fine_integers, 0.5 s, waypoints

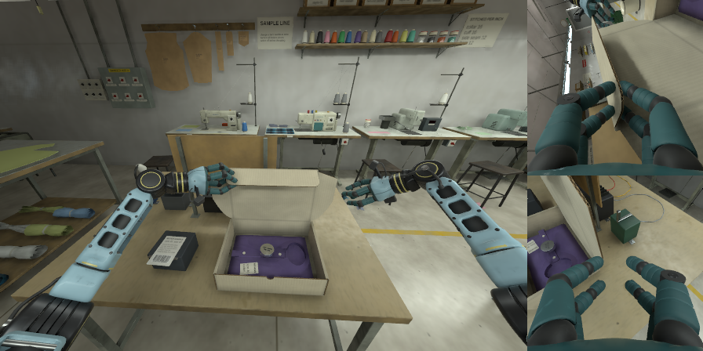R 679 -278 221, 45 65 -62, 82 -57 0, 27, tips 19 -22 131, 19 22 131, -19 22 131, -19 -22 131. L 639 133 301, 47 -87 -16, 17 26 -95, 0, tips 19 10 131, 19 -7 129, -19 -7 129, -19 9 131. Base. Camera 144 4 582, 88 5 -48, 5 -100 0
67920,-27800,22121,-22234,-11659,-10875,2748,1858,-2201,13119,1857,2167,13096,-1857,2157,13101,-1857,-2160,13106,63899,13329,30064,-2244,20607,-16394,30,1878,966,13054,1857,-683,12883,-1857,-709,12941,-1857,933,13104,0,0,0

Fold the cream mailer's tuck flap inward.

67958,-27748,22114,-22238,-11664,-10865,2774,1858,-2140,13068,1857,2200,13105,-1857,2179,13090,-1857,-2183,13096,64199,14292,33458,-9629,21861,-20648,3392,1878,2208,13050,1857,-2726,13118,-1857,-2391,13114,-1857,2236,13098,1,4,-2
